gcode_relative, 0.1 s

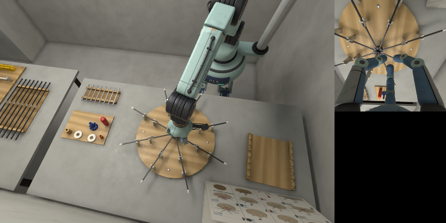R 515 -155 189, -1 0 -100, 89 -46 0, 18, tips 0 -17 146, 15 9 146, -15 9 146. Base. Camera 795 -116 929, -46 -14 -88, -19 98 -5

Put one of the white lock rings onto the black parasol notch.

G91 G1 X-1.3 Y-9.5 Z-0.3 A0.0 B-0.1 C-9.0 S17.9
